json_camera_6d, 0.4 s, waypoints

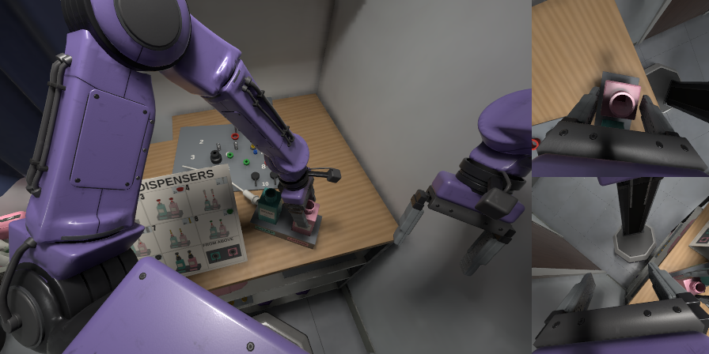R 274 119 393, -22 86 46, -89 -37 27, 94. L 109 89 642, 32 65 69, -35 75 -56, 72. Base. Head 28 54. Camera 699, 0 -59 -81
{"right": {"position": [0.274, 0.119, 0.393], "rotation": [-0.407, 0.348, -0.844, -0.886, -0.375, 0.273], "gripper": 0.094}, "left": {"position": [0.109, 0.089, 0.642], "rotation": [0.883, 0.061, -0.465, -0.346, 0.754, -0.558], "gripper": 0.072}, "base": [0.000, 0.000, 0.000], "head": [0.482, 0.942]}

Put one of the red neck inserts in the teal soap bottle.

{"right": {"position": [0.274, 0.119, 0.393], "rotation": [-0.407, 0.349, -0.844, -0.886, -0.375, 0.273], "gripper": 0.094}, "left": {"position": [0.108, 0.076, 0.625], "rotation": [0.882, 0.065, -0.466, -0.350, 0.753, -0.557], "gripper": 0.072}, "base": [0.000, 0.000, 0.000], "head": [0.482, 0.941]}
